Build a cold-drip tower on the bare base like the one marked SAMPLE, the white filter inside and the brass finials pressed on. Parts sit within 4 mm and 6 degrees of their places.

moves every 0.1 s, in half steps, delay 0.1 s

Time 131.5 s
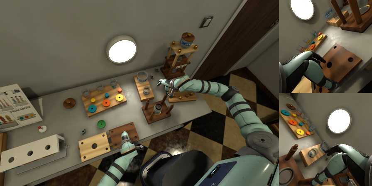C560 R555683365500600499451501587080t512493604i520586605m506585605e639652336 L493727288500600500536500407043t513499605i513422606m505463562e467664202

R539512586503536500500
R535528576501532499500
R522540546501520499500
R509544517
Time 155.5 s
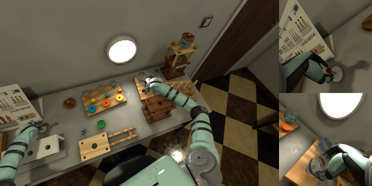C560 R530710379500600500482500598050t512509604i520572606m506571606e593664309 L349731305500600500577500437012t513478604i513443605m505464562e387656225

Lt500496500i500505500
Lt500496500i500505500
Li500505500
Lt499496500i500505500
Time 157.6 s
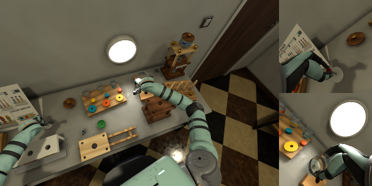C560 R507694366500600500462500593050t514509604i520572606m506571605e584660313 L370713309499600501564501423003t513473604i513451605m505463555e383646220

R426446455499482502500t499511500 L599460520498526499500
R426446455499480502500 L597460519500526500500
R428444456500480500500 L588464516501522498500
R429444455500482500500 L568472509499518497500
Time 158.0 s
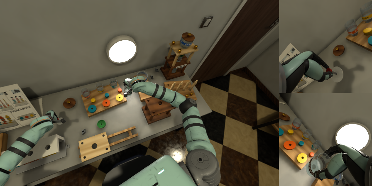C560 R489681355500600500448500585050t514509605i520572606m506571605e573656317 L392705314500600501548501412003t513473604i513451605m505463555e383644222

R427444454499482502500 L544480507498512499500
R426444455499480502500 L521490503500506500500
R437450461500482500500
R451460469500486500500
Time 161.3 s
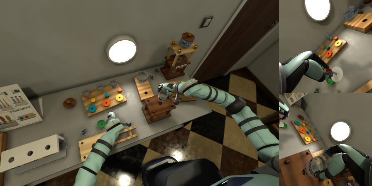C560 R551669341500600500435500576050t513509605i520572606m506571605e635648316 L475703311499600500544501410003t513473604i513451605m505463555e462644220

hold
hold
hold
hold
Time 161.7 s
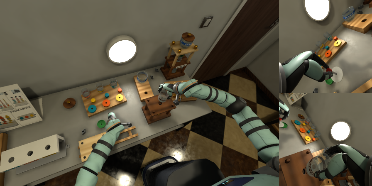C560 R549669341501600500435501576050t513509605i520572606m506571605e636648316 L474704311500600500544500410003t513473604i513451605m505463555e462644220

hold
hold
hold
Rt499511499m500492499
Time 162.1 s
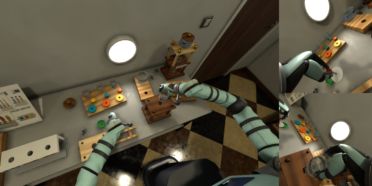C560 R550669341500600500435500576050t513509605i520572606m506571605e636648316 L475703311500600500544500410003t513473604i513451605m505463555e462644220

hold
hold
R504510498
R504526498
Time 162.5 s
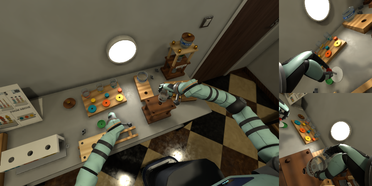C560 R549670341500600500435500576050t512509605i520572606m506571605e636649316 L474704311500600500544500410003t513473604i513451605m505463555e462644220

R501528498
R501520498
R501510498
R501504498
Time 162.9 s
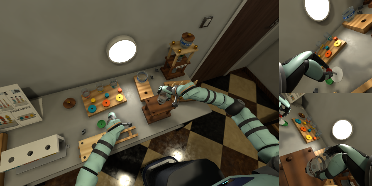C560 R549675341500600500435500576050t512509605i520572606m506571605e636652315 L474704311500600500544500410003t513473604i513451605m505463555e462644220

hold
R504498498
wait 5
R505496499
hold
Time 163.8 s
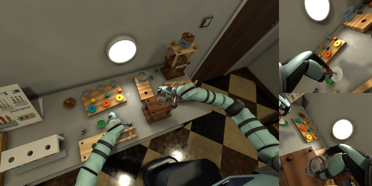C560 R549676341500600500435500576050t512509605i520572606m506571605e636652315 L474704311500600500544500410003t513473604i513451605m505463555e462644220

hold
R504508498
R505520496
R504518498
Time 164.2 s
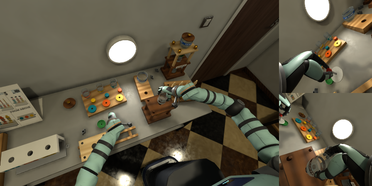C560 R550678341500600500435500576050t512509605i520572606m506571605e637653314 L474704311500600500544500410003t513473604i513451605m505463555e462644220

R503514499
R502518497
R504520498
R503518499
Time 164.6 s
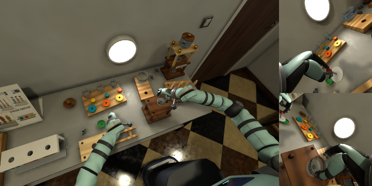C560 R550682341500600500435500576050t512509605i520572606m506571605e637656313 L474704311500600500544500410003t513473604i513451605m505463555e462644220

R503516499
R504510498
R504504498
hold
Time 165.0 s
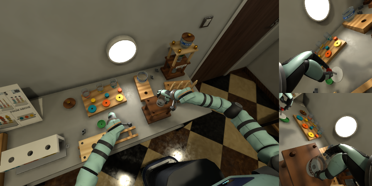C560 R550686341500600500435500576050t512509605i520572606m506571605e638658313 L474704311500600500544500410003t513473604i513451605m505463555e462644220

hold
Rt501508499m500493499
Rt500503500i500499500m500498500
Rt500499500i500501500m500501500
Rt500499500i500502500m500502500
Rt500498500i500503500m500502500
Rt500498500i500503500m500502500
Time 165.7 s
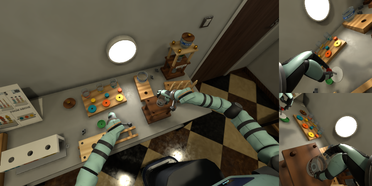C560 R550686341500600500435500576055t513506605i520574606m506574605e638658313 L474704311500600500544500410003t513473604i513451605m505463555e462644220

Rt500494500i500506500m500506500
Rt500491500i500508500m500508500
Ri500505500
hold
hold
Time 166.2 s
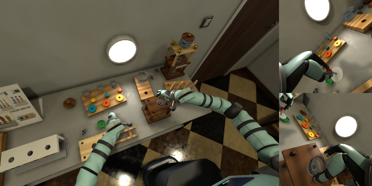C560 R550686341500600500435500576071t512498605i520581606m506581605e638658313 L474704311500600500544500410003t513473604i513451605m505463555e462644220

hold
R501472498t500505500i500496500m499494500 L524484507500504500500
R503446502t500511500i500491500m499489500 L547470518500508500500
R519442520500504500500t500511500i500490500m500489500 L567456524500510500500
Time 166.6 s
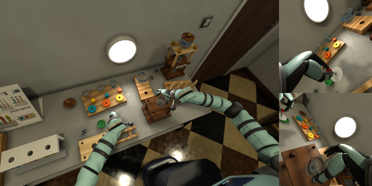C560 R550681341500600500435500576063t513501605i520577606m505577605e637655314 L479701313500600500541500409003t513473604i513451605m505463555e463643222

R535450543500510500500t500501500i500501500m500499500 L580450530500512500500
R549478563500514500500t500505500i500498500m500497500 L587446534500514500500
R557506574500516500500t500502500i500497500 L587446534500514500500
R558520580500518500500i500498500 L585448533500514500500
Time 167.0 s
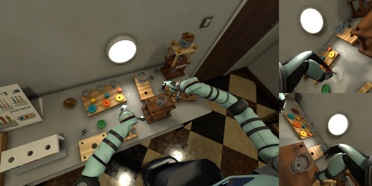C560 R559676354500600499442501582051t513508605i520573606m505571605e642651315 L497690320500600500532500405003t513473604i513451605m505463555e467641233

R560522581501518498500i500497500 L585448533500514500500
R558522580503518499500t500502500i500501500m500498500 L583446532500514500500
R559520578502518501500t500506499i500499499m500497499 L583446532500514500500
R559520578502518501500t500500499i500499500m501500500 L585448533500514500500
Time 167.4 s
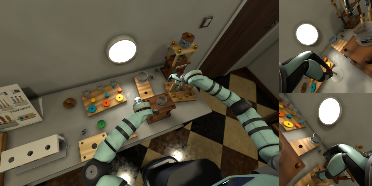C560 R572682372500600499454501589047t513510605i520571606m505569605e646652315 L515679328500600500522500402003t513473604i513451605m505463555e474638246

R555520573503516499500t500503500m500499500 L583448532500514500500
R544514560503514499500t500497500i500499500m500502500 L583448532501514498500
R531508543502510501500 L583448532501514498500
R516504521 L582446531500514500500
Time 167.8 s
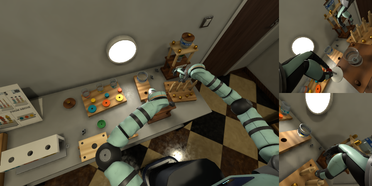C560 R582686387500600499463501593046t513510604i520570606m505569605e645651315 L534668336500600500511500401003t513473604i513451605m505463555e485632258

R505498503501502498500 L580452530502514501500
L567480524503512499500
L548508516501508498500
L526518508
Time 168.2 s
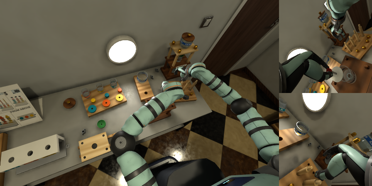C560 R582686387501600500464501593047t513509604i520570605m505570605e645651315 L549664342500600499503499400003t513473604i513451605m505463555e496630266

L507518500
L499512497
L498504496
hold
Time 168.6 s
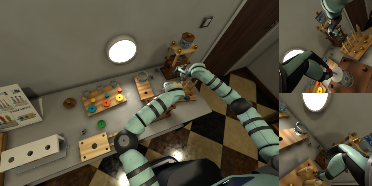C560 R582686387501600500464501593047t513509604i520570605m505570605e645651315 L549667342500600500502500400003t513473604i513451605m505463555e497632266

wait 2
L499498497
hold
R496496495 L498498496
hold
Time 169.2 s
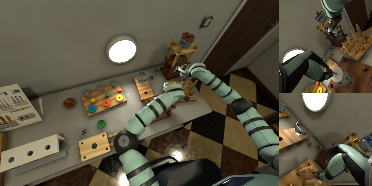C560 R582686387501600500464501593047t513509604i520570605m505570605e645651315 L549668342500600500502500400003t513473604i513451605m505463555e497632266

L500498496
hold
hold
L500508496
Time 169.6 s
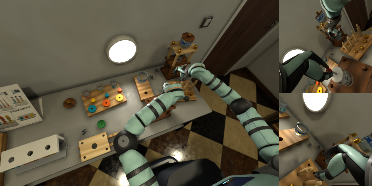C560 R582686387501600500464501593047t513509604i520570605m505570605e645651315 L549668342500600500502500400003t513473604i513451605m505463555e497632266

L501518494
L501518494
L500514496
L499518497
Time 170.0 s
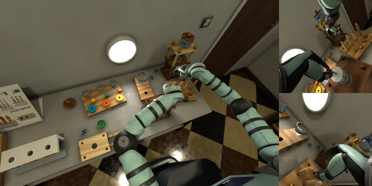C560 R582686387501600500464501593047t513509604i520570605m505570605e645651315 L550672341500600500502500400003t513473604i513451605m505463555e496635266

L499524497
L499528497
L499528497
L499530497
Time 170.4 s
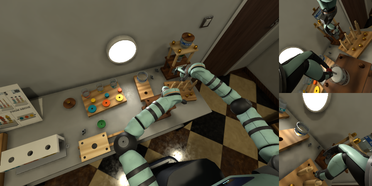C560 R582686387501600500464501593047t513509604i520570605m505570605e645651315 L549679342500600500502500400003t513473604i513451605m505463555e496639266

L499528497
L499522497
L499518497
L499510497
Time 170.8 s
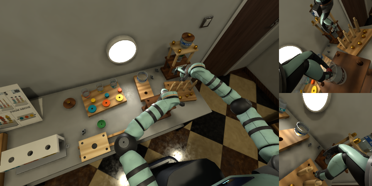C560 R582686387501600500464501593047t513509604i520570605m505570605e645651315 L549684342500600500502500400003t513473604i513451605m505463555e497642265

L500504496
hold
hold
hold
